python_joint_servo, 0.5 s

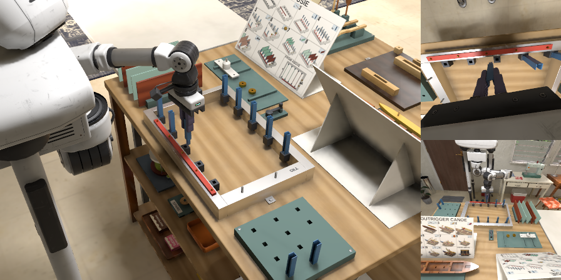R joints -88 89 78 134 82 99 127, 558 124 139, 0 -1 -100, -12 99 -1, 13. Torso joints 616. Base. Camera 87 -824 992, 38 66 -65, 86 -50 0
arm.servo_j([-1.533, 1.554, 1.353, 2.331, 1.423, 1.730, 2.208])
arm.gripper.move(0.013)
torso.move(0.616)
base.move(0.000, 0.000, 0.000)

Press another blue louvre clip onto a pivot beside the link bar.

arm.servo_j([-1.578, 1.592, 1.407, 2.313, 1.439, 1.677, 2.404])
arm.gripper.move(0.000)
torso.move(0.609)
